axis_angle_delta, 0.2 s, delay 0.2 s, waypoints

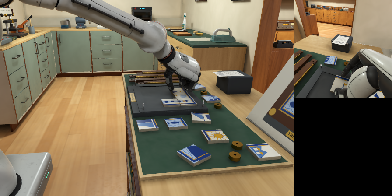R 666 316 54, 0 51 -86, 100 0 0, 19, tips 21 38 176, 21 96 178, 9 61 101, -14 57 90, -30 56 81. Base. Camera 421 -562 346, 12 93 -36, 99 -13 1

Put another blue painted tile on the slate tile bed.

position: 0.0 0.0 0.2; rotation: 0.03 -0.11 -0.99 0.5; gripper: 2.3; thumb: 0.0 -0.3 0.0; index: 0.0 0.0 0.0; middle: 0.0 0.1 0.3; ring: -0.1 0.0 0.3; little: 0.0 -0.1 0.4
base: 0.0 -0.1 0.0
